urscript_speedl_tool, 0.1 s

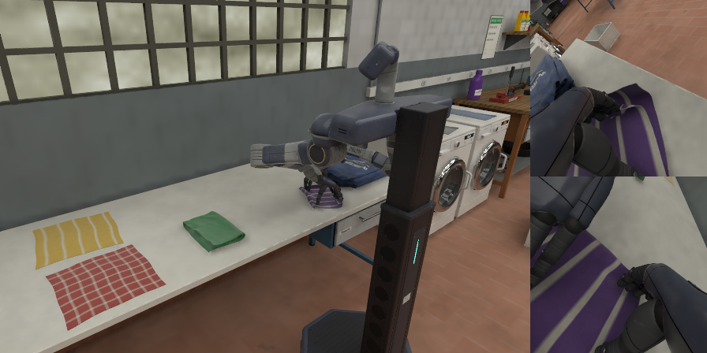R 273 793 1695, 2 100 1, -94 3 -33, 88, tips 15 -3 124, 21 99 125, 4 101 125, -13 97 122, -27 95 107. L 305 791 1547, 6 100 2, -94 6 -33, 93, tips 16 9 124, 21 -97 125, 4 -101 125, -13 -97 122, -28 -96 107. Base. Camera 1611, 0 40 92, 100 0 0

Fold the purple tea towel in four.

speedl(in_tool([-0.001, 0.013, -0.003, 0.00, 0.00, 0.00]), a=5) # right
rq_move(1) # right
set_thumb([0.000, -0.013, 0.000]) # right
set_index([0.000, 0.012, 0.000]) # right
set_middle([0.000, 0.015, -0.002]) # right
set_ring([0.000, 0.012, 0.000]) # right
set_little([-0.004, 0.017, -0.010]) # right
speedl(in_tool([0.002, 0.008, -0.001, -0.04, 0.02, -0.01]), a=5) # left
rq_move(0) # left
set_thumb([-0.005, 0.017, -0.005]) # left
set_index([0.000, -0.013, 0.000]) # left
set_middle([0.000, -0.011, -0.005]) # left
set_ring([0.000, -0.016, 0.000]) # left
set_little([0.001, -0.012, -0.003]) # left
set_base([0.000, 0.000, 0.00])
